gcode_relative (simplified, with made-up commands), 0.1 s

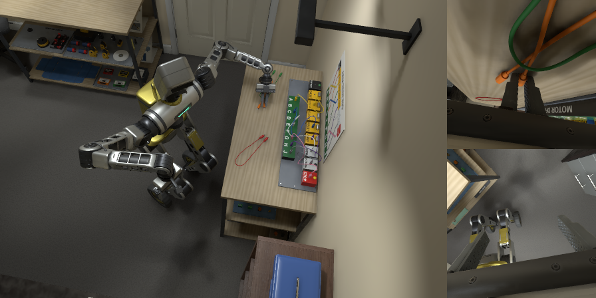R 339 -318 335, 0 0 -100, 0 -100 0, 110. L 267 498 16, 39 -51 -77, 79 61 0, 11. Base. Camera 836 -627 1634, -30 39 -87, 77 64 3

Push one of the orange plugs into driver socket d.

T2 G91 G1 X2.5 Y-0.4 Z15.4 A2.6 B1.9 C-1.9 S0.0
